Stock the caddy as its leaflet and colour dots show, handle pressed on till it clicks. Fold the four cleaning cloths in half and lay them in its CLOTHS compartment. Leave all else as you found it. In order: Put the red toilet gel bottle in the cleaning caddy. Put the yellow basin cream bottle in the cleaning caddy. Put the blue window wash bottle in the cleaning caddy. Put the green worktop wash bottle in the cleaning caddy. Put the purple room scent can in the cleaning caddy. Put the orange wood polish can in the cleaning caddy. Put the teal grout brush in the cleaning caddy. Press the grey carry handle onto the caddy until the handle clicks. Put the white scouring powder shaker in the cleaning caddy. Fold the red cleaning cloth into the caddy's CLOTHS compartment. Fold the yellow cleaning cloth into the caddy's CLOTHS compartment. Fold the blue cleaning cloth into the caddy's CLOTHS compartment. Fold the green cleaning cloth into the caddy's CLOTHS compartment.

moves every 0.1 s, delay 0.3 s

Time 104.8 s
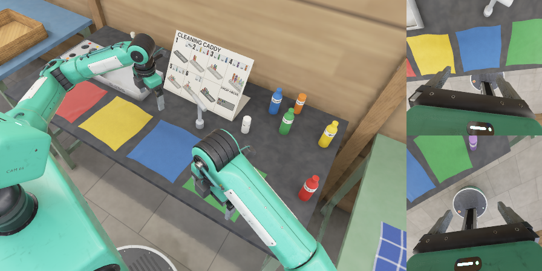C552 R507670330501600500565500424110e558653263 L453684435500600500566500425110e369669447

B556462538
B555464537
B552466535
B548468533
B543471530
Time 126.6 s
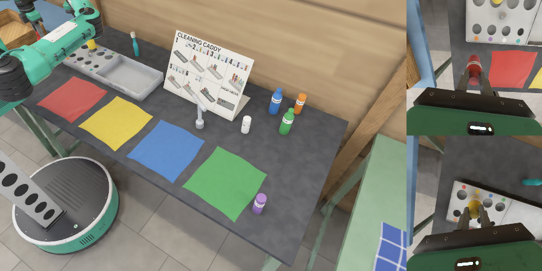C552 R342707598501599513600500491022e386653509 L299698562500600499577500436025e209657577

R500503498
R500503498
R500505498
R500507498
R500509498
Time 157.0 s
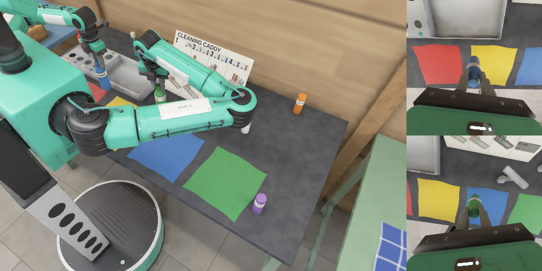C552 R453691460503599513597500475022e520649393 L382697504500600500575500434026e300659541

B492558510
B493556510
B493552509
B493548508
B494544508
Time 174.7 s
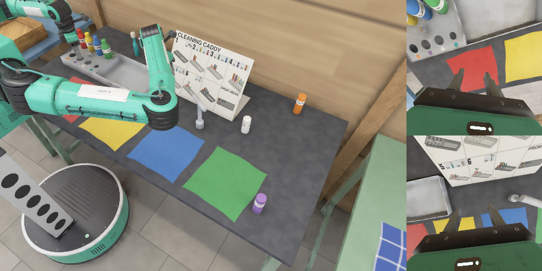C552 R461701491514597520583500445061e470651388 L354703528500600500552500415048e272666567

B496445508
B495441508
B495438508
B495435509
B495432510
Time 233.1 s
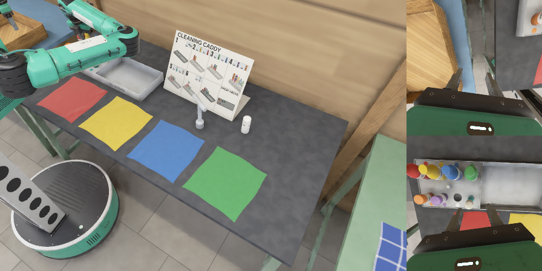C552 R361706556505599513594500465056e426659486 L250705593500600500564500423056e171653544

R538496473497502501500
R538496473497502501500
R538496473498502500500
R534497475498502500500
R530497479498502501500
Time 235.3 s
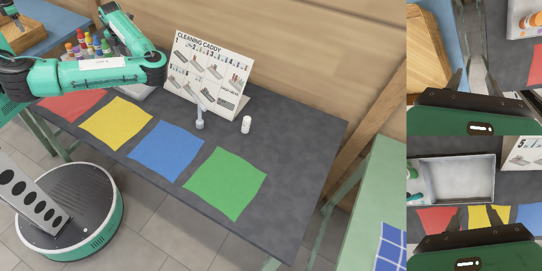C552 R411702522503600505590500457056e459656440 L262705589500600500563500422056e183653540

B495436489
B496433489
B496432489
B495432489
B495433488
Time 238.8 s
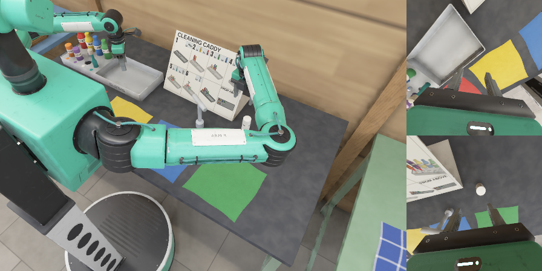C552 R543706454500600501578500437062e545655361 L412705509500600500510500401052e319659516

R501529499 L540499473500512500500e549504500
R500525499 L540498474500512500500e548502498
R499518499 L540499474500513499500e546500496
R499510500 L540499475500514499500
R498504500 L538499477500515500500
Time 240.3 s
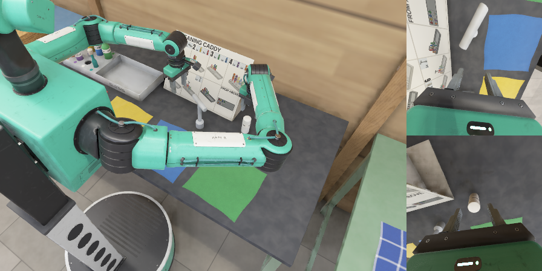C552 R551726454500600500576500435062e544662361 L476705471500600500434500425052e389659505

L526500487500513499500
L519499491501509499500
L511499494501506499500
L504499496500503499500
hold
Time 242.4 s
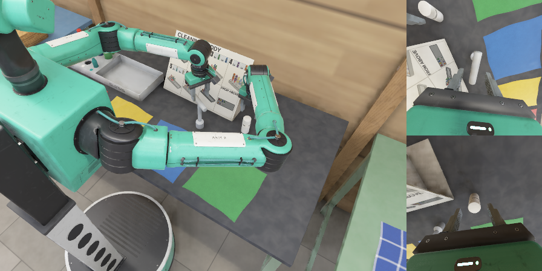C552 R550727454500600500576500435062e544662362 L496707461500600500412500452052e408657492

R497513498 L498518499
R497513499 L498518499
R497512499 L498517499
R498510499 L498514499
R498507499 L498510499
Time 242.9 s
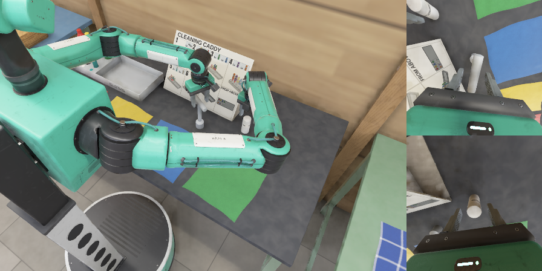C552 R550734453500600500576500435062e544665362 L496717461500600500412500452052e408662491

R498504499 L498506499e502501498
hold
L499499500
hold
hold
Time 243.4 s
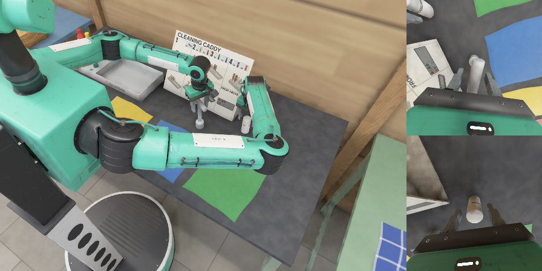C552 R549739453500600500576500435062e543667362 L496723461500600500412500452052e407665490

R499499500500500500460 L499499499500500500460
R499499500500500500460 L498499499500500500460
R498499499500500500460 L498499500500500500460
hold
hold
hold
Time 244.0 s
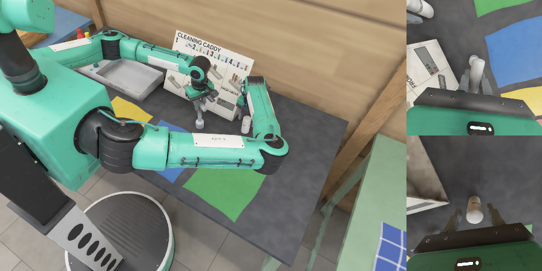C552 R549739453500600500576500435062e543667362 L496723461500600500412500452021e408665490

R499498500500500500460
hold
hold
hold
hold
hold
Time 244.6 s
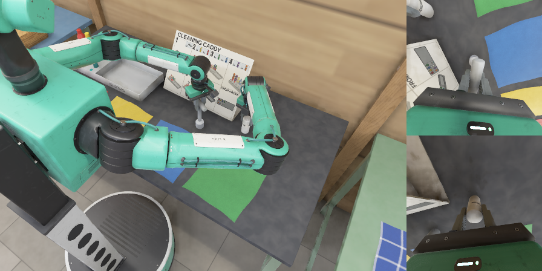C552 R549739453500600500576500435035e543667362 L496723461500600500412500452021e407665490

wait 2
L499493499
L499485499
L499474499
L498465500
L495458501
L491457503500499500500e497478507
L479465509500497500500e486482515
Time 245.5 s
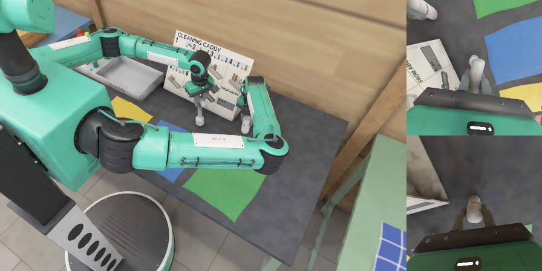C552 R549739453500600500576500435035e543667362 L496715461500600500412500452021e408662491

L466476514499496500500e474491522
L459487518499496500500
R498498500500500499500 L456494518500496501500
R499494499 L456497518500495501500
R499487498 L456497518500495500500
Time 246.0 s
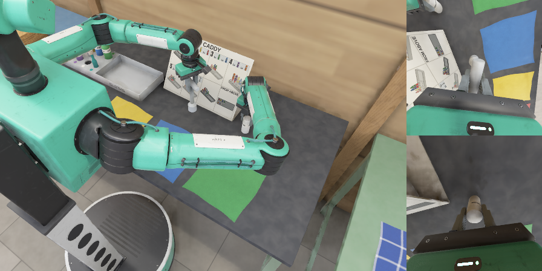C552 R549739453499600500576500435035e543667362 L485698466501600500414500448021e401653498

R498478497 L456497518500496500500
R496469497 L455497518500496501500e460499516
R495463497 L455497518499495501500
R493461497500499500500 L455497518499495500500
R484465496500497500500 L456497518500495500500
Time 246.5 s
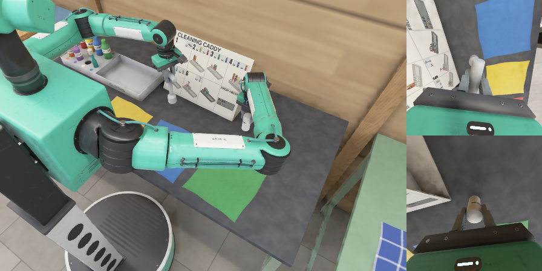C552 R549732452500600500576500435035e544665361 L462696476501600500419501442021e379654511

R475471496500495500500 L456497519500495501500
R467482497499493500500e501492503 L456497518500496501500
R460491498499492501500 L456497518500496500500
R458496499500491501500 L456497519500495500500
R458498498500491500500 L456496519500495501500e453496499
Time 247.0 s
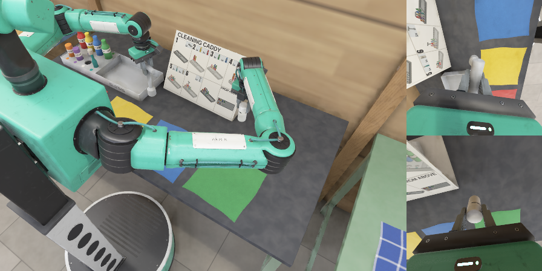C552 R541715451501600501580500440035e545659358 L438695487500600500425500434021e355655518

R458498497500491500500 L456496518500496501500e455495496
R458497498500491500500 L457496518500496500500e455498493
R458498498500491501500 L456497518500495500500e454498490
R459498498500491501500 L456497518500495500500e455497488
R459498498500491500500 L457497518500496500500e455496486
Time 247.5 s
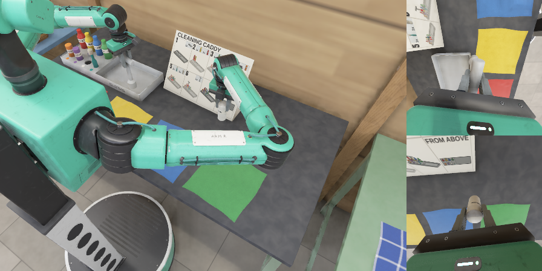C552 R518713450501600500589500454035e545659361 L415693498500600500431500428021e328653518

R459498498500491500500 L457497518500496501500e459496485
R459498498500491500500 L457496518500495501500e460495483
R459498498499491500500 L457496517500495500500e460495480
R459497498500491500500 L457496517500495500500
R460498497500491501500 L457497518500496501500
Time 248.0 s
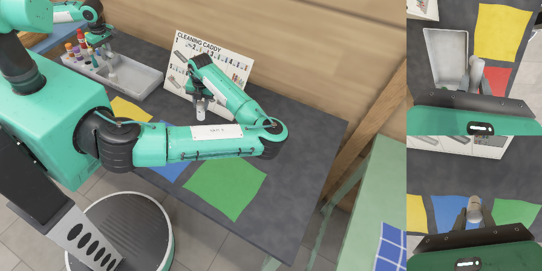C552 R495713450500600500596500470035e543660370 L391692509500600500437500422021e302651511

R463499497500492501500 L460497517500496501500
R468499498500493500500 L466497514501496500500
R477499498500495500500 L475497509501497500500
R485498498500496500500 L484497505
R493499498 L494498502
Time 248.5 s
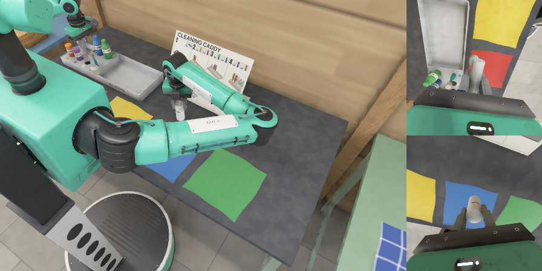C552 R474712450500600500599500486035e540663384 L369691519500600499444500417021e281649500

hold
hold
hold
hold
hold
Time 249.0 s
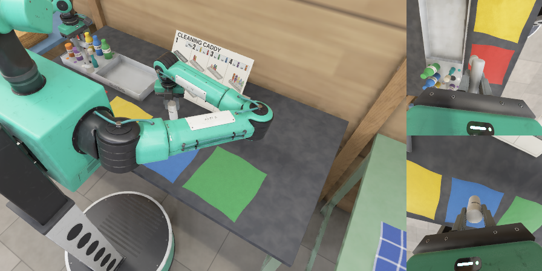C552 R468712450501600500600499491035e537664390 L363690522500600500446500416021e275648495

hold
R502499498 L502498498
hold
hold
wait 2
R500500499 B500505500
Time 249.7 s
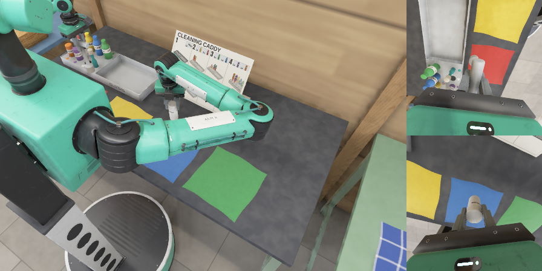C552 R469712450501600500600499491035e537664389 L363690522500600500446500416021e275648495

L500499498 B500514500
B500523500
B500532500
B500541500
B500549499
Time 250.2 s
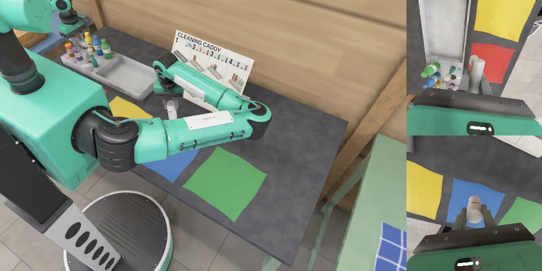C552 R466713452500600500600500491035e535664391 L361690523500600500446500416021e273648497

B500555499
B500560500
B499564500
B499566500
B500568500
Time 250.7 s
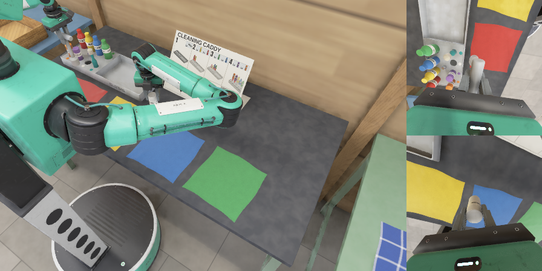C552 R444712465500600500600500491035e515664403 L339690537500600500445500416021e253648509

B500568500
B500566500
B500563500
B500558500
B500553499
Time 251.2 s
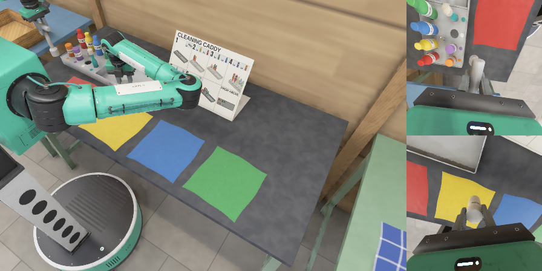C552 R412712485501600500600499491035e484664422 L307690557500600500445500416021e222648529

B500546500
B500538500
B500529500
B500521500
B500511500
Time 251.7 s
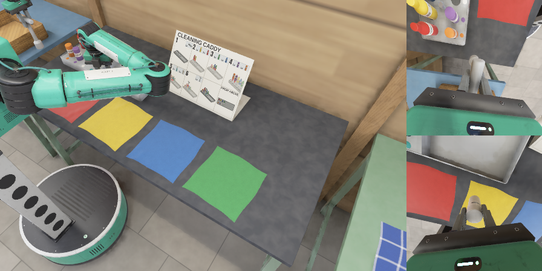C552 R387712501501600500600499491035e458664438 L282690573500600500445500416021e196648545

R501499498
hold
hold
hold
hold
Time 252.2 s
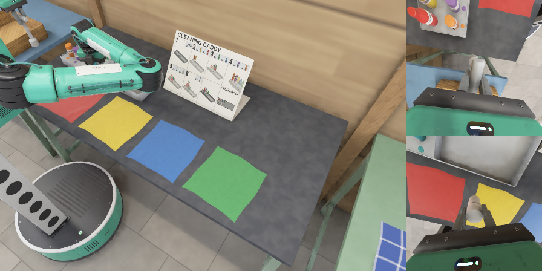C552 R381712504501600500600499491035e450664443 L276690576500600500445500416021e188648551

R495499503500499500500 L500499499
R491500506500498500500
R483500513500497500500
R475500519500496500500
R469501524500494500500
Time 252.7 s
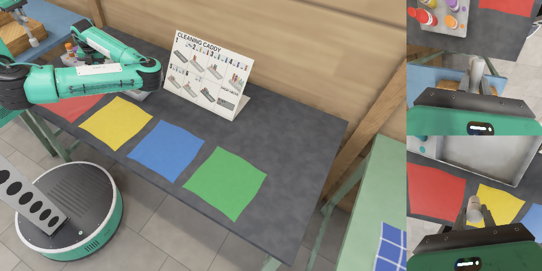C552 R380712506500600500600499492035e449664444 L276690576500600500445500416021e188648550

R466501526501494500500
R465500527501494500500
R465500527501493501500
R466501526501493501500
R466501526500494500500
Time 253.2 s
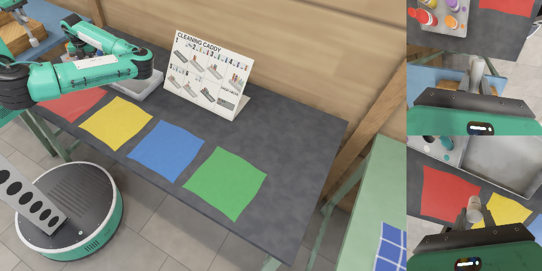C552 R365713519501600499600499501035e440666462 L277690577500600500445500416021e188648550

R466500527500494500500
R466500527501494500500
R466501527501494500500
R469501528501494500500
R482502532501495501500
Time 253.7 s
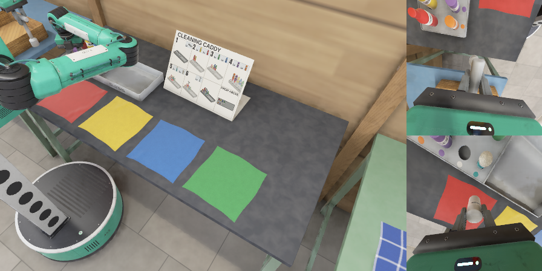C552 R346714535500600499599500513035e423666481 L277690576500600500445500416021e188648550

R498504537501497501500
R511505539
R517506538
R516511531
R513516522
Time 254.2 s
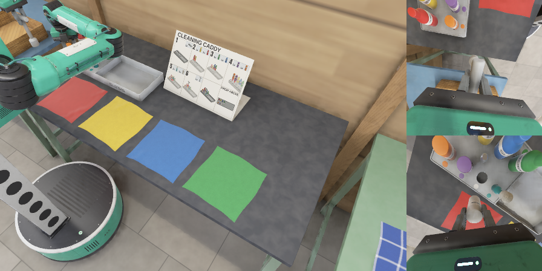C552 R337716554500600499598500522035e407664493 L276690576500600500445500416021e188648551

R507516511
R504513503
R502507499
hold
hold
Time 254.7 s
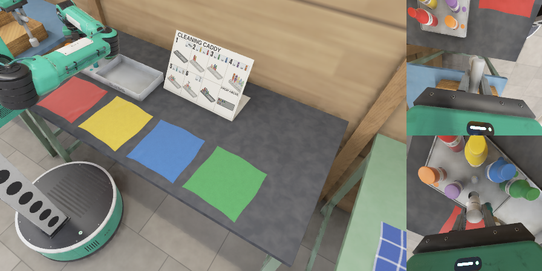C552 R343724567500600499598500522035e402665495 L277690576500600500445500416021e188648550

R499502500
R498505502
R499506501
R500505500
R500505499
R500505498
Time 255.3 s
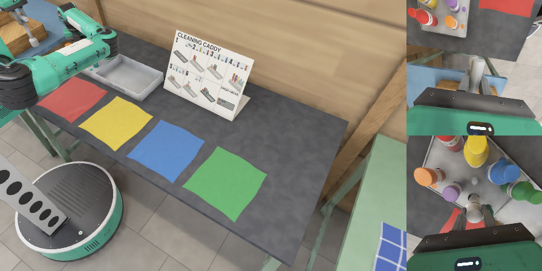C552 R342727567500600499598500522035e401667495 L277690576500600500445500416021e188648550

R500505498
R501505498
R501507499e495508500
R501509499
R500510498
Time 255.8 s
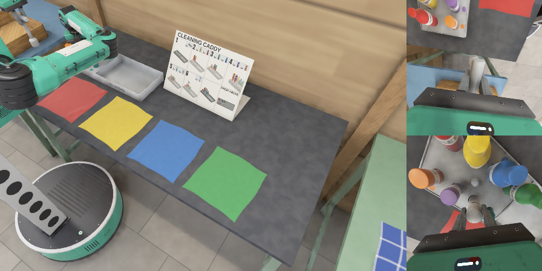C552 R342730568500600499598501522035e400669495 L277690576500600500445500416021e188648550

R500510498
R501510498
R501509499
R501506499
R500503498
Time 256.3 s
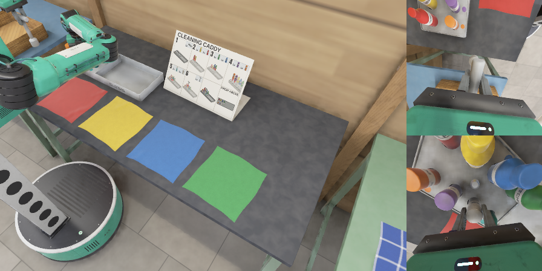C552 R342736568500600499598501522035e399672495 L277690576500600500445500416021e188648551

R500502498
hold
hold
R501501498500500500515
R501500498500500500513
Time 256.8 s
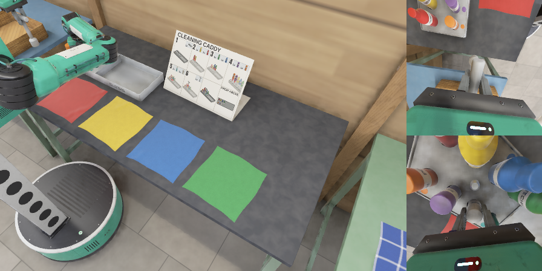C552 R342738568500600500598500522035e398673494 L277690576500600500445500416021e188648551

hold
hold
hold
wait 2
R500493499
R500485499
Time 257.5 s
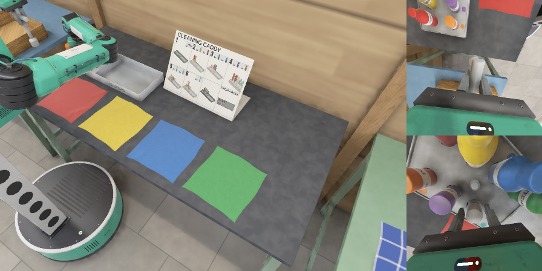C552 R342739568500600499598500522048e399673494 L277690576500600500445500416021e188648551

R500474498
R500465498
R501458499
R500454499
R501452499
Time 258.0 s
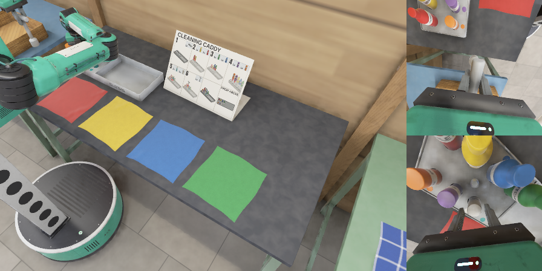C552 R342731567500600499598500522048e400670495 L277690576500600500445500416021e188648550

R504455497
R518467492500503500500e514489495
R533481487500506500500
R542492485500508500500
R545497484500508500500
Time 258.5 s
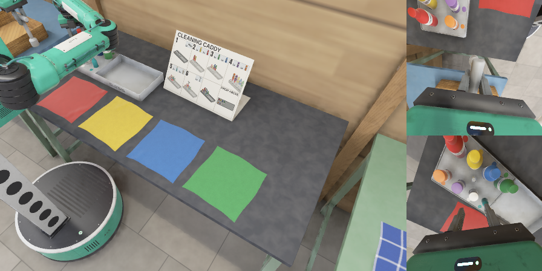C552 R344706567500600500598500521048e403658496 L276690576500600500445500416021e188648550

R545499483499508500500
R544499483499508500500
R544499484500508500500 L505498497
R545499484500507500500 L512498496
R546499483500507500500 L522497495
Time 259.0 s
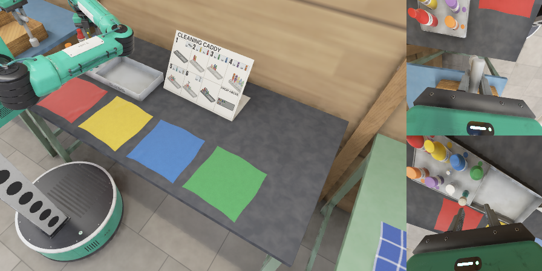C552 R367703558500600500600500507048e420657486 L277690576500600500445500416021e188648550

R545499484500508500500 L531497494
R541499485500508500500 L538497493
R536499486500506500500 L541497492
R526499490500504499500 L542496491
R516499493500503499500 L541496491
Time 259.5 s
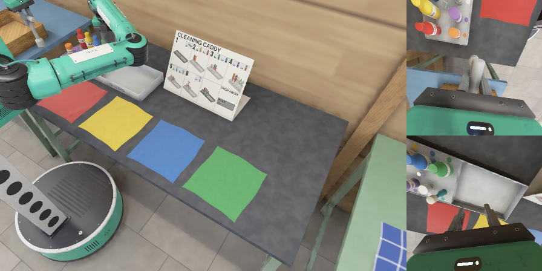C552 R391703550500600500600500492048e435657470 L288690574500600500445500416021e196649556

R507499496 L541496491e542500519
L542497491e542500517
L542497491e545499515
L541497493
L540497499501500500500
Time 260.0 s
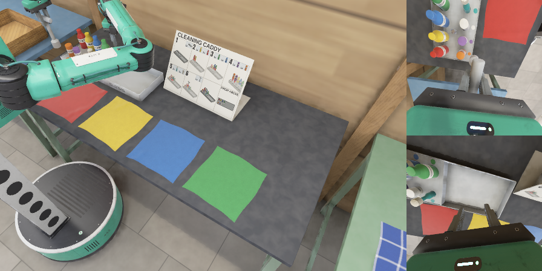C552 R401703546500600500599500486048e441656463 L310688570500600500445500416021e217651567

L538497508
L533498519
R500499499 L528501526
L523509526
L518517521
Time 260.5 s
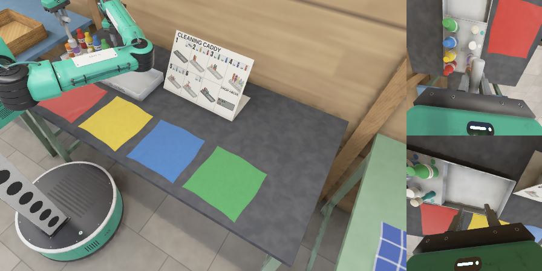C552 R401703546500600500599500486048e441657463 L333687571499600500445500416021e240650573

L509525511
L502529503
L498524499
L498515499
L499507499
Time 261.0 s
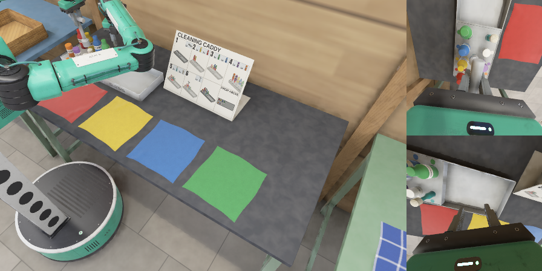C552 R401703546500600500599500486048e441657463 L343696581499600500446500416021e251654574

hold
hold
hold
hold
hold
R499499499
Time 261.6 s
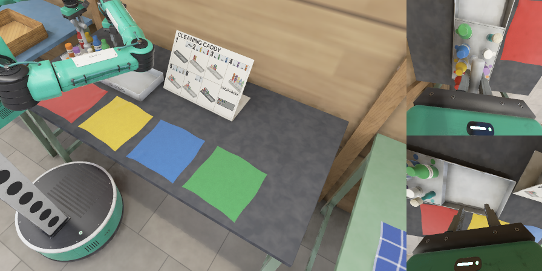C552 R401703546500600500599500486048e441657463 L342702581500600501446500416021e250658573

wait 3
L498501498
L498503498e500498500
L498505498
L499505498
L500506499
L500506499
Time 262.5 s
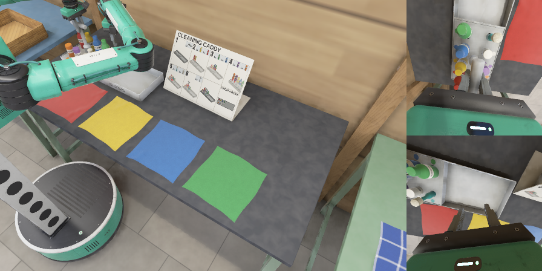C552 R401703546500600500599500486048e441656463 L342703581500600501445500416021e250657573

L499506499
L499506499
L500506499
L500505498
L500504498
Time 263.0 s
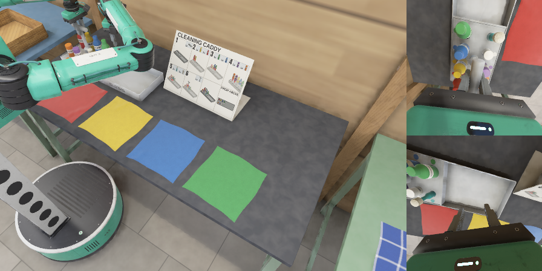C552 R401703546500600500599500486048e441656463 L342707581500600501446500416021e249659573

L499504499
L499504499
L500504499
L500504499
L500503499
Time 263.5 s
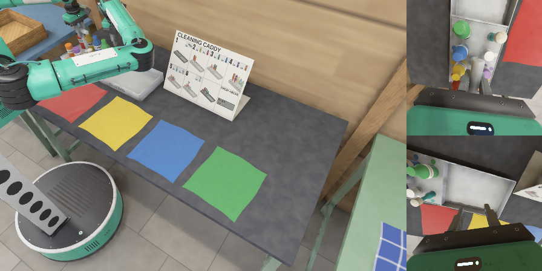C552 R401703546500600500599500486048e441656463 L342710581500600501446500416021e249660573

L499504498
L499505498
L499506498
L499507498
hold
hold
